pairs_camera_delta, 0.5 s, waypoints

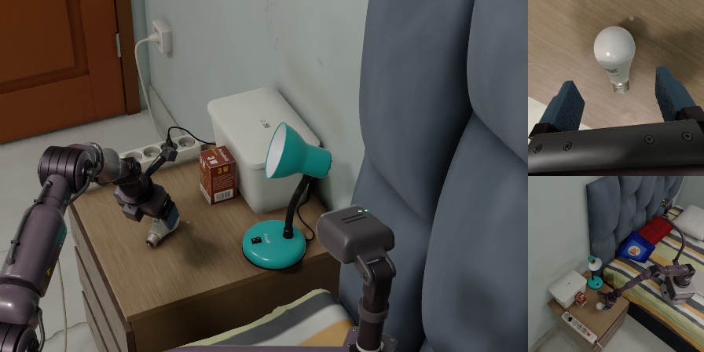R -230 75 1813, 18 46 87, 89 29 -34, 84. Camera 1260, 2 -77 -64

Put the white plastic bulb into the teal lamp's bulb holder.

position x=+11 y=+4 z=+31 rotation rx=+0.0 ry=+0.4 rz=+0.3
